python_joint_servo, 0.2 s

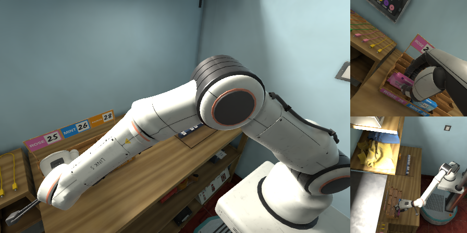R joints -60 48 84 110 -48 -51, 576 588 924, 31 4 -95, 94 13 32, 19, tips 22 48 176, 34 87 178, 9 88 177, -15 61 79, -31 60 72. Torso joints 578. Base. Camera 56 459 1493, 65 -48 -59, -57 -82 4
arm.servo_j([-1.044, 0.839, 1.463, 1.917, -0.834, -0.889])
arm.gripper.move(0.019)
arm.move_thumb(0.022, 0.048, 0.176)
arm.move_index(0.034, 0.087, 0.178)
arm.move_middle(0.009, 0.088, 0.177)
arm.move_ring(-0.015, 0.061, 0.079)
arm.move_little(-0.031, 0.060, 0.072)
torso.move(0.578)
base.move(0.000, 0.000, 0.000)

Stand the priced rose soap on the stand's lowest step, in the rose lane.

arm.servo_j([-1.046, 0.879, 1.422, 1.966, -0.864, -0.897])
arm.gripper.move(0.004)
arm.move_thumb(0.022, 0.058, 0.174)
arm.move_index(0.033, 0.083, 0.176)
arm.move_middle(0.009, 0.084, 0.176)
arm.move_little(-0.030, 0.060, 0.072)
